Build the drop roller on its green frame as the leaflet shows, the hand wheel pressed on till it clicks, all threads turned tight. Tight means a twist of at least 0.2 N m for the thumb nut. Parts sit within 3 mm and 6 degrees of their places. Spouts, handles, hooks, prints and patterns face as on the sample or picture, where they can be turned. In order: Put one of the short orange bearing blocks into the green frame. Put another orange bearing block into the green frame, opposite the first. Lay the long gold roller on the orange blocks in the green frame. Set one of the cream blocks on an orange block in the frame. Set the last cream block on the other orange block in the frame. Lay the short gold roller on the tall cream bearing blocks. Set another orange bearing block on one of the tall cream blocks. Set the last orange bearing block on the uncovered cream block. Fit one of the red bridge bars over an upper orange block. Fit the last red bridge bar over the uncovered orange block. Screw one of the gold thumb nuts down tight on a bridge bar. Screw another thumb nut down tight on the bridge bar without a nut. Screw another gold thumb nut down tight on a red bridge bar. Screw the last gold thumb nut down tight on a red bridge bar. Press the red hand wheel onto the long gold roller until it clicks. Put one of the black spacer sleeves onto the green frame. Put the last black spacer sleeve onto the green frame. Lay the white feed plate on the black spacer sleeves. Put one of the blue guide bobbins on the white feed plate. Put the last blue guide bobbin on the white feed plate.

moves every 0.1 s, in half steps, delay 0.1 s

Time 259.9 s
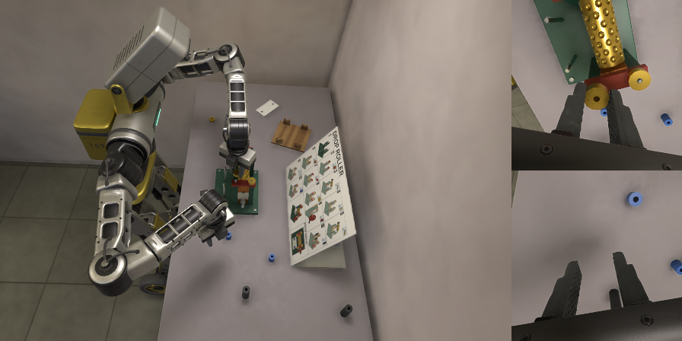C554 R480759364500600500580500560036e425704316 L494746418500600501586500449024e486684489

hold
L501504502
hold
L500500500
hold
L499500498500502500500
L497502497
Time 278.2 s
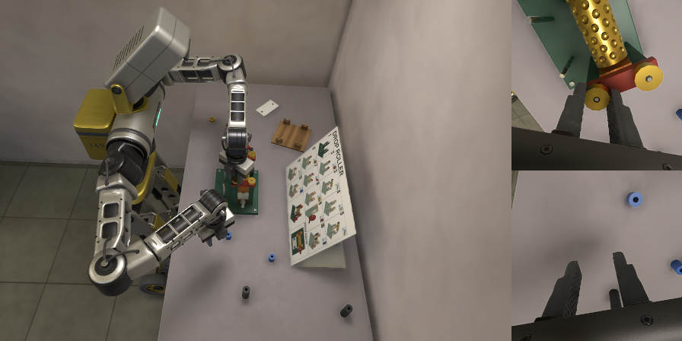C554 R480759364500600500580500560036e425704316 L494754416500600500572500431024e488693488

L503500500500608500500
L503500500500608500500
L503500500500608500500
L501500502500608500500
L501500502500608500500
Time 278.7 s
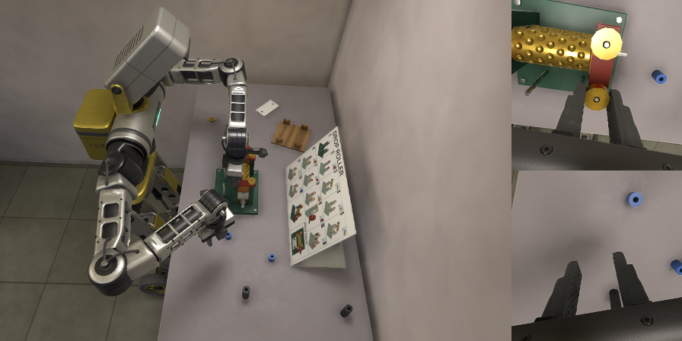C554 R480759364500600500580500560036e425704316 L494754416500600500481500402024e489696488

L501502502500606500500
L501502502500606500500
L501502502502608499500
L501502502502608499500
L501502502501608502500
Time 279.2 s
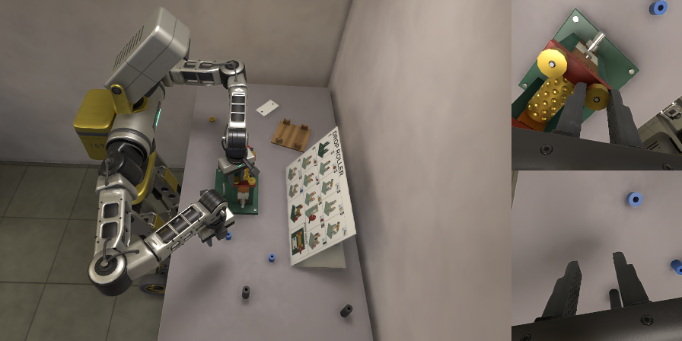C554 R480759364500600500580500560036e425704316 L494754416500600500407500462024e489698489

L501502502503608500500
L501502502502608499500
L503502500500608500500
L503502500500606500500
L503502500500606500500
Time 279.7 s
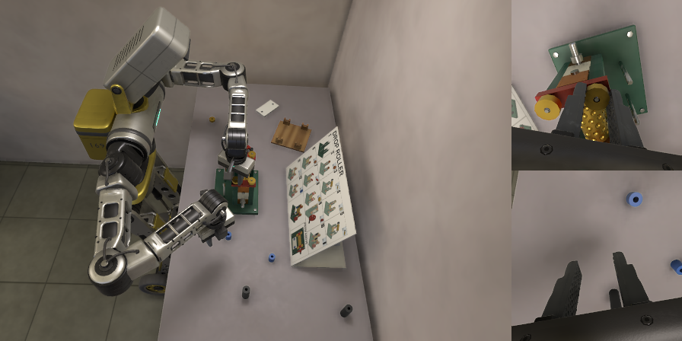C554 R480759364500600500580500560036e425704316 L493754416500600500418500558024e489700488

L503502500501608502500
L503502500501608502500
L503502500500608500500
L503502500500608500500
L503502500500606500500
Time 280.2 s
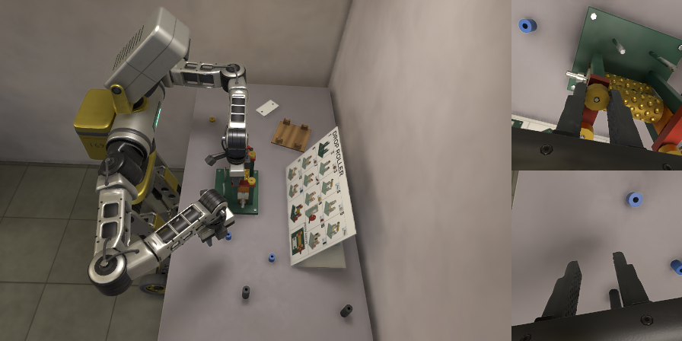C554 R480759364500600500580500560036e425704316 L493754416500600500504500600024e489702488

L503502500500606500500
L503502500500608500500
L503502500500608500500
L503502500500600500500
L503502500500564500500
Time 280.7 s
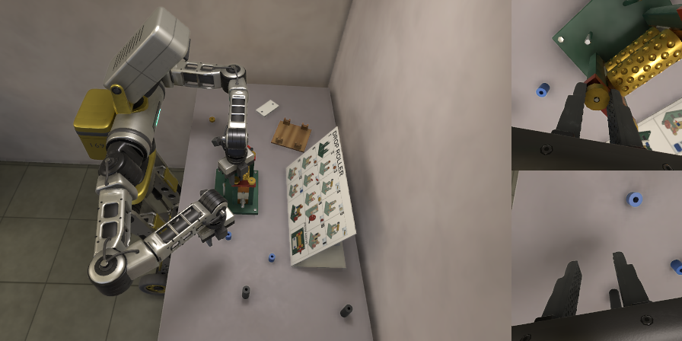C554 R480759364500600500580500560036e425704316 L493754416500600500586500552024e490703489

hold
hold
hold
L500500500500500500500
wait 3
L500500500500500500512
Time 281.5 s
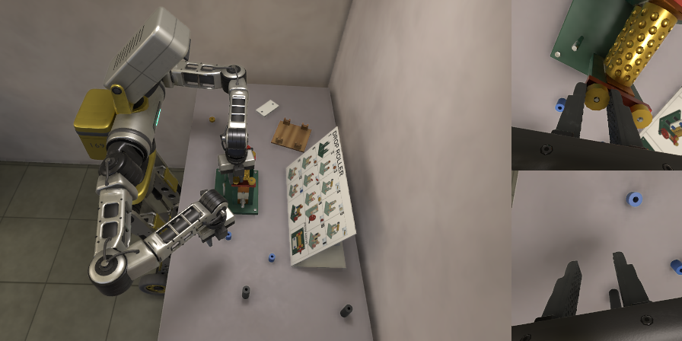C554 R480759364500600500580500560036e425704316 L493754416500600500597500525024e490703489

hold
hold
L500500500
L500500500500490500500
L502502499500470500500
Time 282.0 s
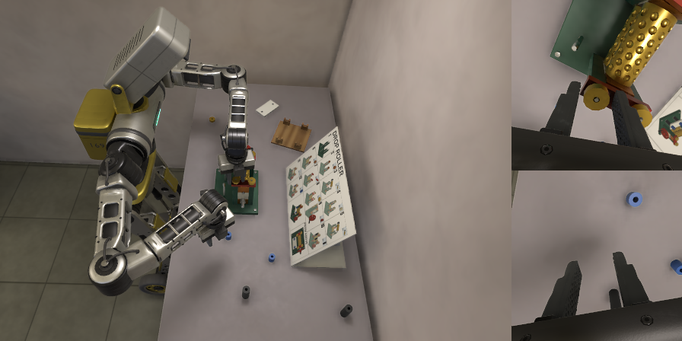C554 R480759364500600500580500560036e425704316 L494754416500600500597500526036e490703489

L502502499500446500500
L500500500500420500500
L500500500500400500500
L500500500500394500500
L500500500500394500500
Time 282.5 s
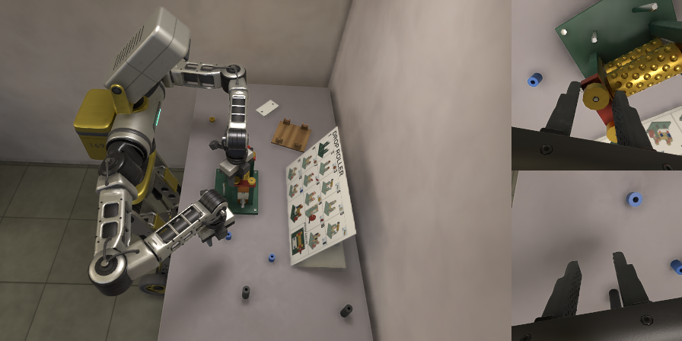C554 R480759364500600500580500560036e425704316 L494754416500600500560500580036e489703488

L500500500500392500500
L500500500500392500500
L500500500500392500500
L500500500500392500500
L500500500500394497500
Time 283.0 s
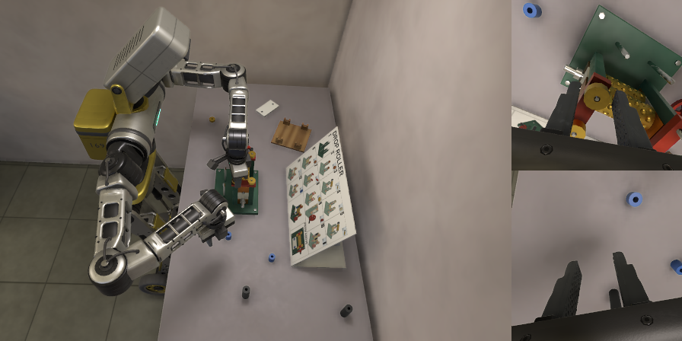C554 R480759364500600500580500560036e425704316 L494754416500600500465500594036e489702488

L500500500500394497500
L500500500500392500500
L500500500498392501500
L500500500500392500500
L500500500500394500500
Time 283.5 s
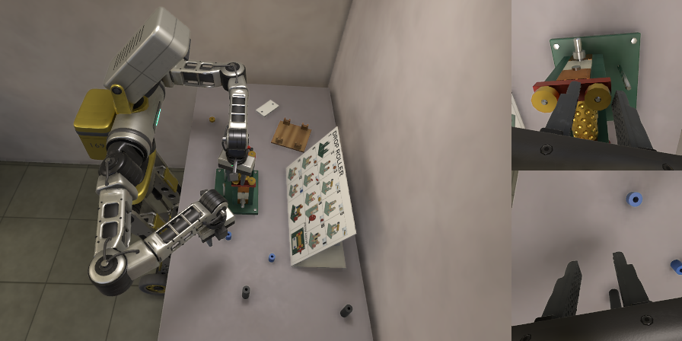C554 R480759364500600500580500560036e425704316 L494754416500600500402500522036e489700488

L500500500499394498500
L501500502500392497500
L500500500500392500500
L499500498500392500500
L500500500500392500500
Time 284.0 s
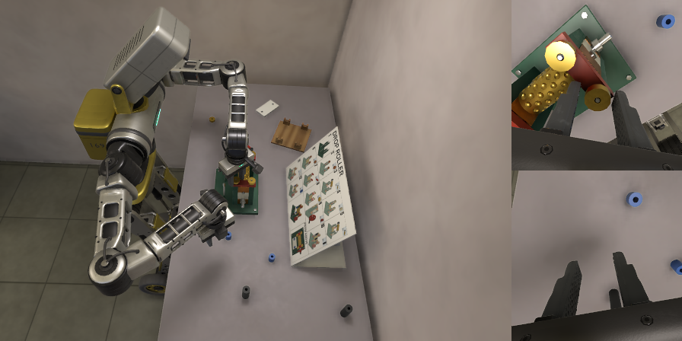C554 R480759364500600500580500560036e425704316 L494754416500600500428500430036e489698488

L500500500500394500500
L501500502500394500500
L500500500500392500500
L500500500499392498500
L500500500500394497500
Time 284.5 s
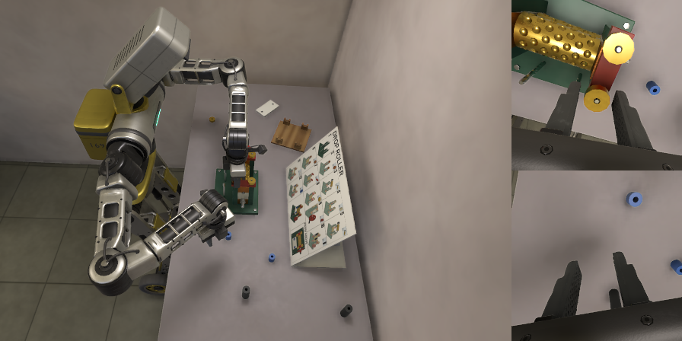C554 R480759364500600500580500560036e425704316 L494754416500600500520500402036e489696488

L500500500502394499500
L499498498500392500500
L500500500498392501500
L501500502500410500464
L500500500500450500500
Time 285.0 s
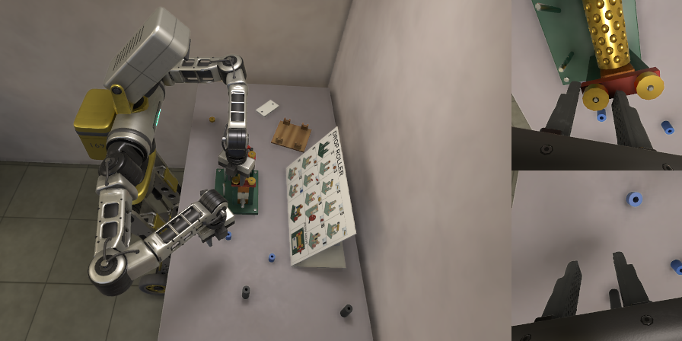C554 R480759364500600500580500560036e425704316 L494754416500600500592500462036e488693488

L499500498500484500500
hold
hold
hold
L502500499500524500500
L502500499500548500500
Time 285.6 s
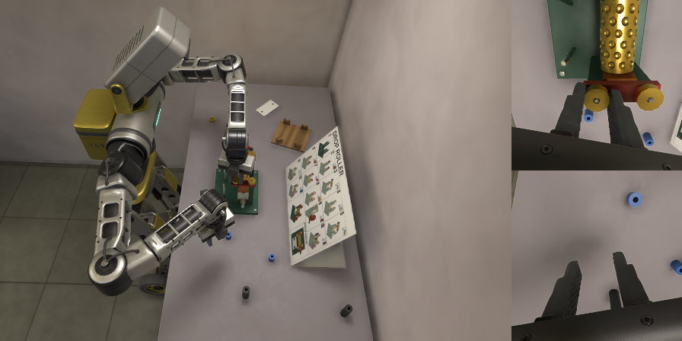C554 R480759364500600500580500560036e425704316 L494754416500600501596500473025e488692488

L502500499500576500500
L502500499500596500500
L502500499500606500500
L502500499500608500500
L502500499500608500500
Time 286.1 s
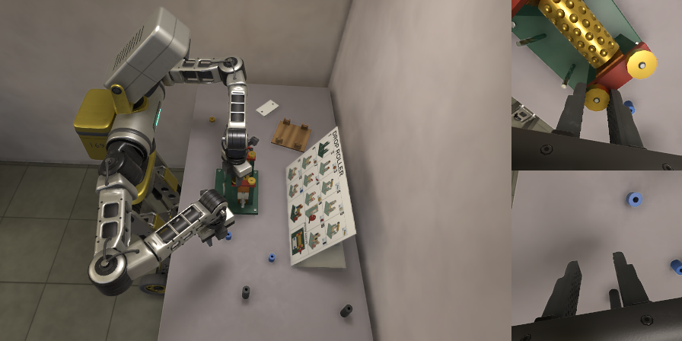C554 R480759364500600500580500560036e425704316 L494754416500600500548500412024e488695488

L500500500501608502500
L500500500501606502500
L501500502501606502500
L501500502501608502500
L501500502501608502500
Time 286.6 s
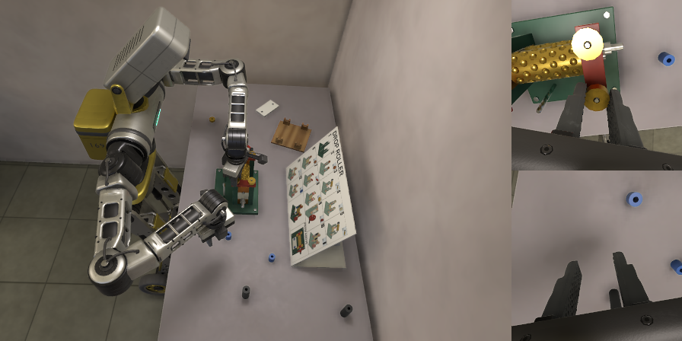C554 R480759364500600500580500560036e425704316 L494754416501600500453500412024e489697488

L501500502501608502500
L501500502501608502500
L501500502501608502500
L501500502501606502500
L501500502503606500500
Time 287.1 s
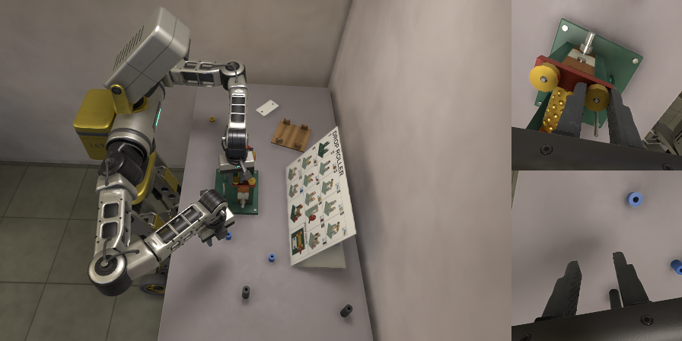C554 R480759364500600500580500560036e425704316 L493754416500600500400500492024e489700489

L501500502503608500500
L501500502500608500500
L503500500500608500500
L503500500501608502500
L503500500501608502500
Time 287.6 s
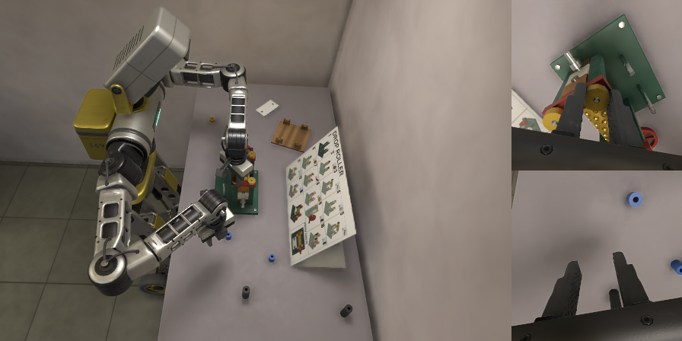C554 R480759364500600500580500560036e425704316 L493754416500600500439500579024e489701488

L503500500501606502500
L503500500500606500500
L503500500500608500500
L503500500500608500500
L503500500500608500500
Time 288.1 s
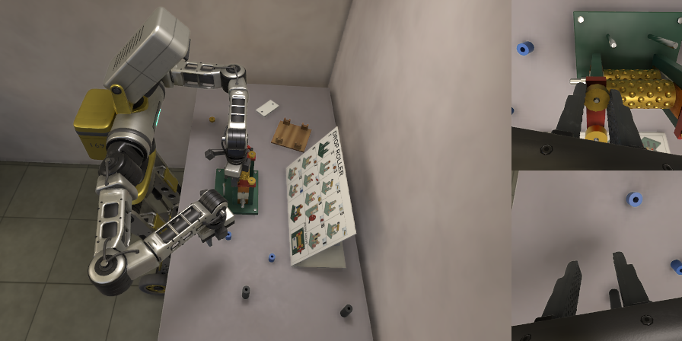C554 R480759364500600500580500560036e425704316 L493754416500600500534500594024e489703489

L503500500500608500500
L503500500501606502500
L503500500501600502500
L503500500500564500500
hold
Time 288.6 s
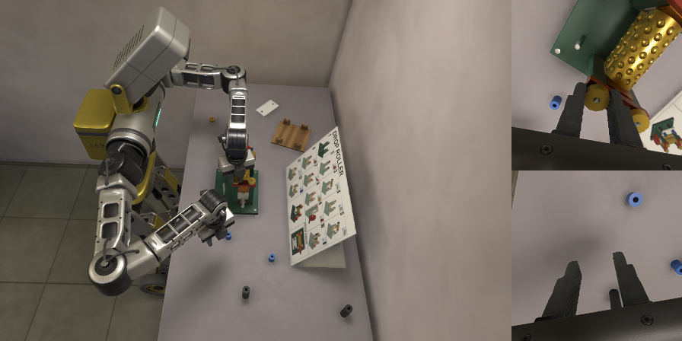C554 R480759364500600500580500560036e425704316 L493754416500600500596500529024e490704488

hold
hold
L503500500500500500512
hold
hold
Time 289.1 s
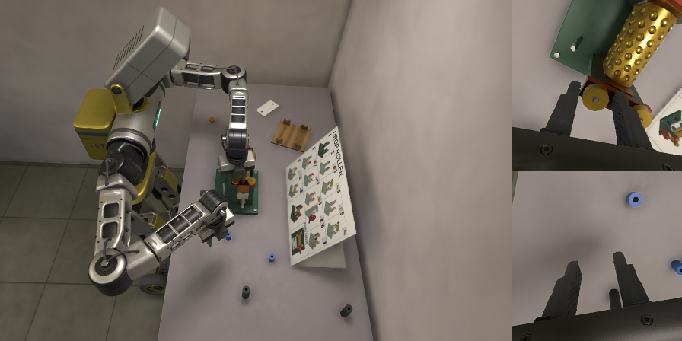C554 R480759364500600500580500560036e425704316 L494754416500600500597500524036e490704488

L499500498
L499500498500488500500
L499496498499466498500
L499494498499438498500
L500496500500412500500
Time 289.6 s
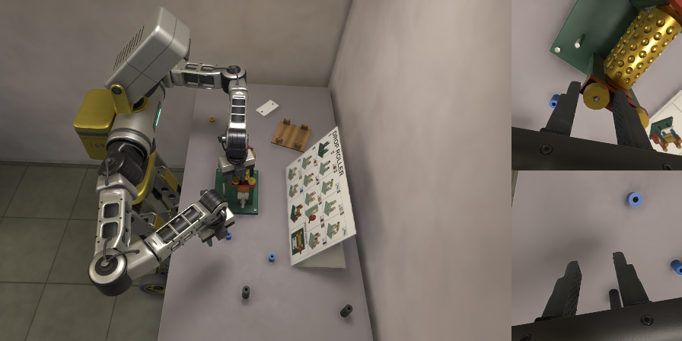C554 R480759364500600500580500560036e425704316 L494754416501600500591500541036e490703488

L500500500500398500500
L500502500500392500500
L500500500498392501500
L500500500498392501500
L500500500500390500500
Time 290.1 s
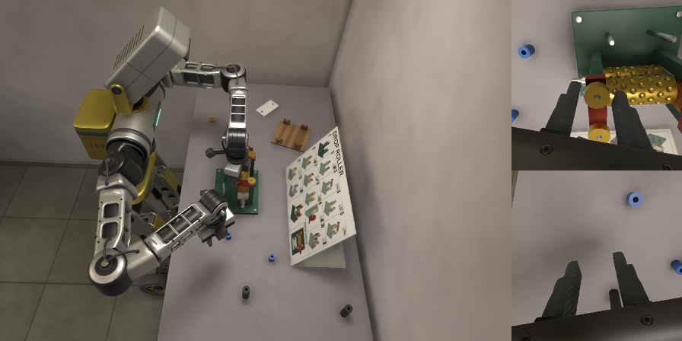C554 R480759364500600500580500560036e425704316 L494754416500600500520500598036e489702488

L500500500500390500500
L500500500500392500500
L500500500500392500500
L500500500500392500500
L500500500500390500500
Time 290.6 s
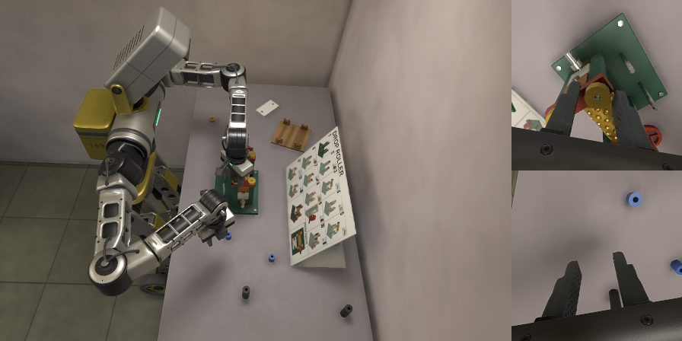C554 R480759364500600500580500560036e425704316 L494754416500600500427500569036e489701488

L500500500500390500500
L500500500500392500500
L500500500499392498500
L500500500499392498500
L500500500500392500500
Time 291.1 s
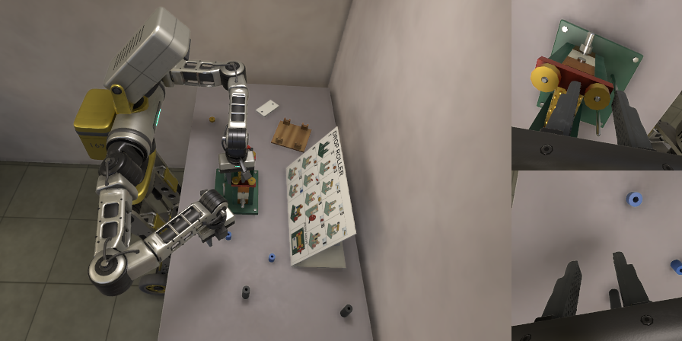C554 R480759364500600500580500560036e425704316 L494754416501600500403500475036e489699489

L500500500500390500500
L500500500500390500500
L500500500498392501500
L500500500498416501464
L500500500500458500500
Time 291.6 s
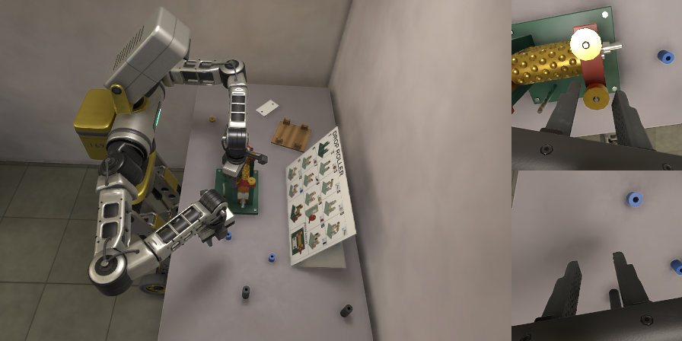C554 R480759364500600500580500560036e425704316 L494754416500600499467499405036e489698489

hold
hold
hold
hold
L500500500500520500500
L500500500500544500500
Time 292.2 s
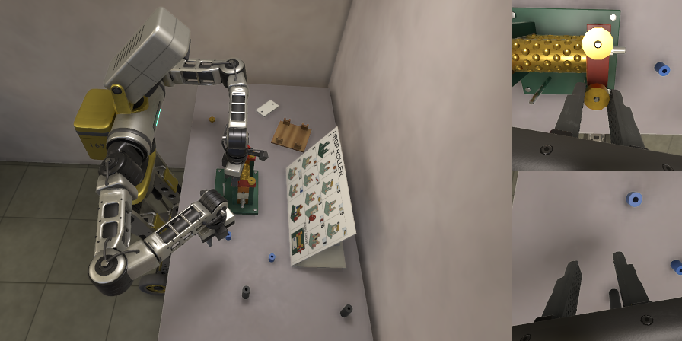C554 R480759364500600500580500560036e425704316 L494754416500600499476499403025e489697489

L500500500502568499500
L500500500502586499500
L500500500500594500500
L500500500500596500500
L500500500502598499500
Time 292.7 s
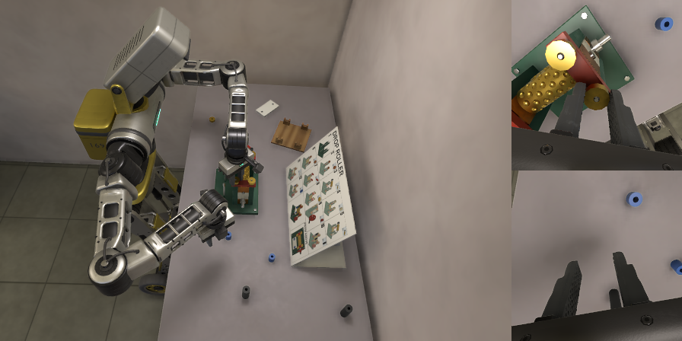C554 R480759364500600500580500560036e425704316 L494754416500600499418500443025e489699489

L500500500502598499500
L501500502500598500500
L501498502500598500500
L501498502502596499500
L503498500502592499500
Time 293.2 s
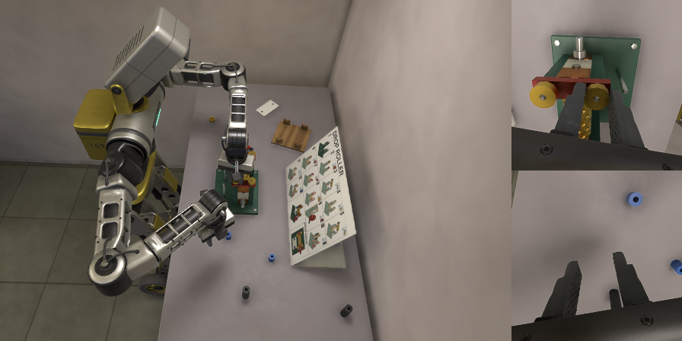C554 R480759364500600500580500560036e425704316 L493754416500600500404500529025e489700489

L503498500500574500500
L503498500500554500500
L503498500499544498500
L503498500499542498500
L503498500500542500500
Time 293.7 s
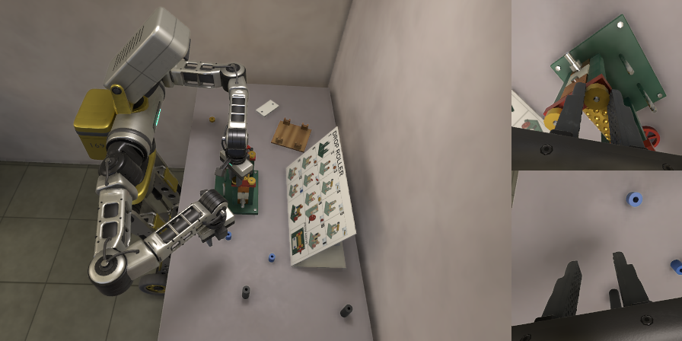C554 R480759364500600500580500560036e425704316 L493754416500600500437500577025e489701488

L503498500500542500500
L503498500499542498500
L503498500499542498500
L503498500500542500500
L503498500499542498500
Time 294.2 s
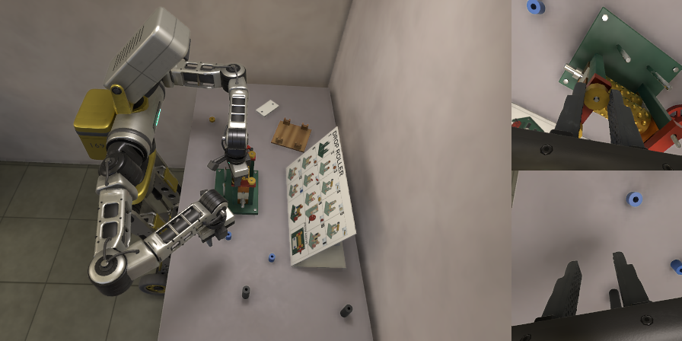C554 R480759364500600500580500560036e425704316 L493754416500600500471500596025e489702489

L504498499499540498500
L504498499499540498500
L504498499499542498500
L504498499499542498500
L504498499499542498500
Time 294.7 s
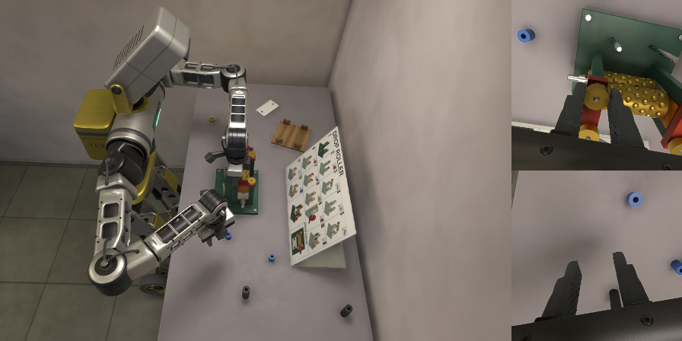C554 R480759364500600500580500560036e425704316 L493754416500600500510500599025e489702489

L504498499499542498500
L503498497499542498500
L502498499500542500500
L500498500500540500500
L500498500500542500500
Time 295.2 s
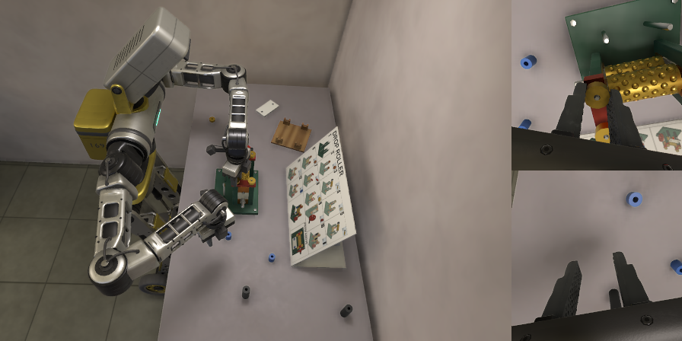C554 R480759364500600500580500560036e425704316 L494754416500600500547500588024e490703488

L500498500500542500500
L500498500500544500500
L500498500500544500500
L500498500500542500500
L500498500500534500500
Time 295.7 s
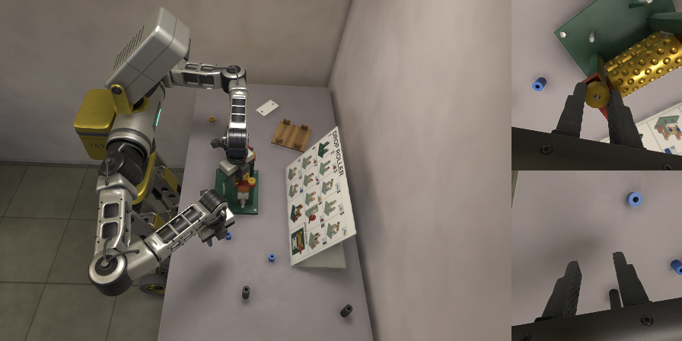C554 R480759364500600500580500560036e425704316 L494754416500600500576500565024e490703488

L500500500500490500500
hold
hold
hold
hold
L500500500500510500500
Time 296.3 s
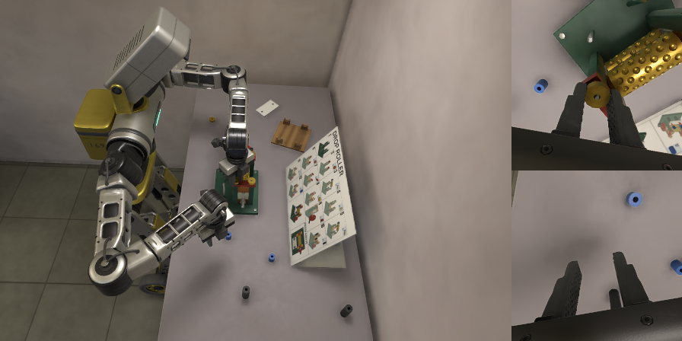C554 R480759364500600500580500560036e425704316 L494754416500600500577500564024e490703488

L500500500500522500500
L500500500500522500500
hold
hold
L498500501500504500512
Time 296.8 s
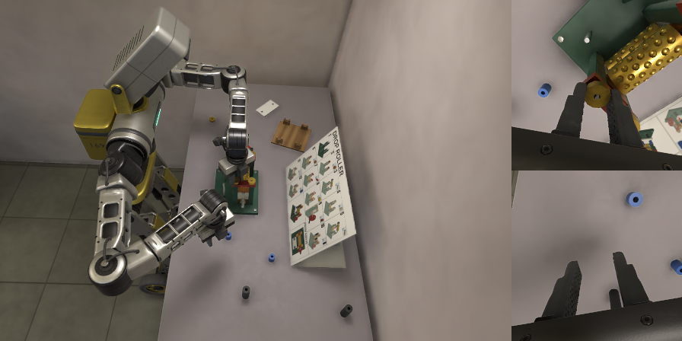C554 R480759364500600500580500560036e425704316 L494754416500600499582500557024e489703488

hold
hold
hold
hold
hold
L500492500
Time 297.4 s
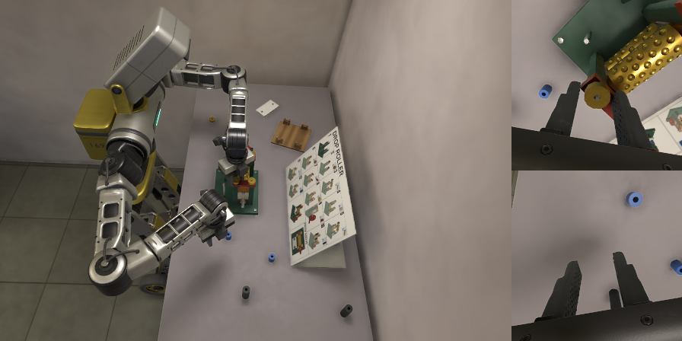C554 R480759364500600500580500560036e425704316 L494754416500600500583500556036e490703488

L500480500
L500462500
L500450500
L502448499
L500454500
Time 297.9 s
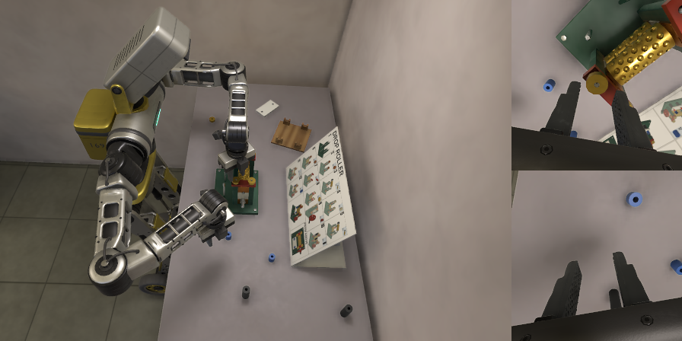C554 R480759364500600500580500560036e425704316 L494745416500600500583500556036e489699488

L500466500
L500480500
hold
hold
hold
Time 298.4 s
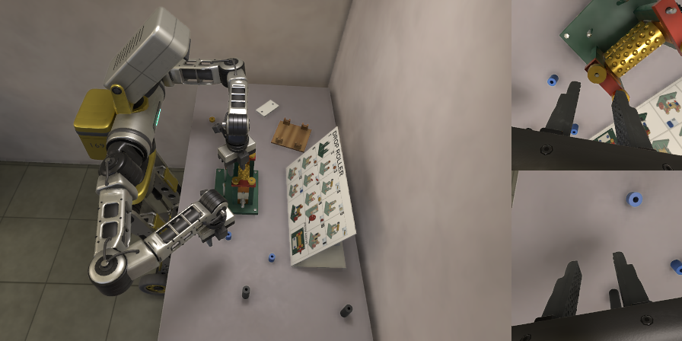C554 R480759364500600500580500560036e425704316 L494739416500600499583500556036e488695488

B500500505
B500500518
R501500502 B500500536
B500500551
L501500504 B500500560
R501500502 B500500561
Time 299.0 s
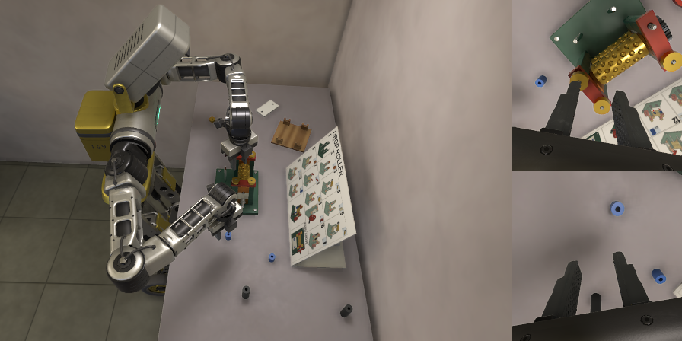C554 R487759371500600500574500567036e438704319 L496739425500600500577500563036e484696495

B500500554
B500500541
R499500498 L500500497 B500500523
R497500497
L499500496
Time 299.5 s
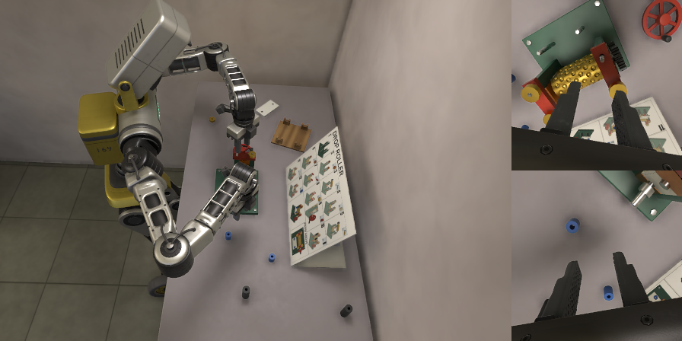C554 R499759388500600500561500579036e459704327 L498739442500600499565500576036e474696509

hold
hold
R500500500
hold
hold
hold
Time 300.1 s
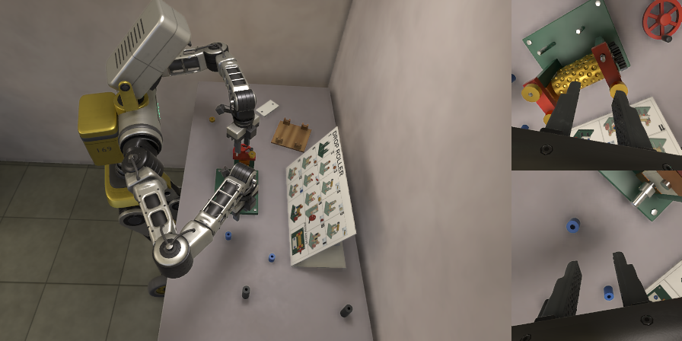C554 R499759387500600500562500579036e459704327 L498739441500600500565500576036e474696509

L496492508500496500505
L492488519500490500511
L482490545500478500500
L473500568500466500505
L465508587500450500500
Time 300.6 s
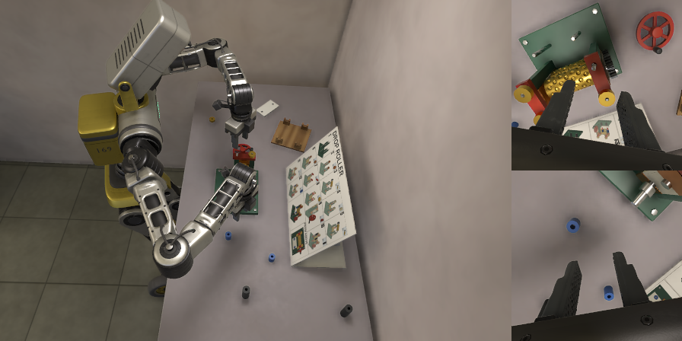C554 R499759387500600500562500579036e459704327 L496737448501600500556500583052e474695514

L460516594500440503500
L461520593500434503500
L463522588501432502500
L467522583501432502500
L469522579501432502500
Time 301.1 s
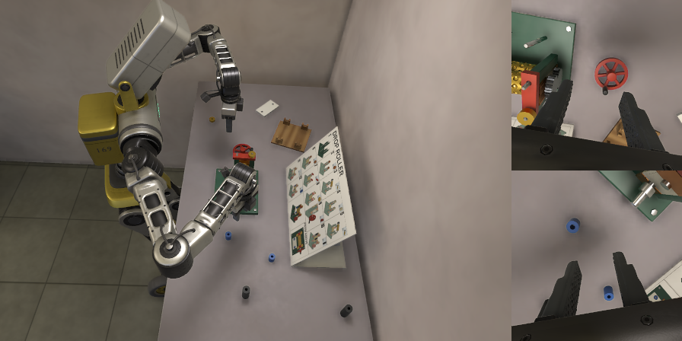C554 R499759387500600500562500579036e459704327 L486742472500600500502500600052e465697539

L469522576501432502500
L469522573500432500500
L469524573500432500500
L471526572501432502500e437510559
L471528572501432502500e431508555
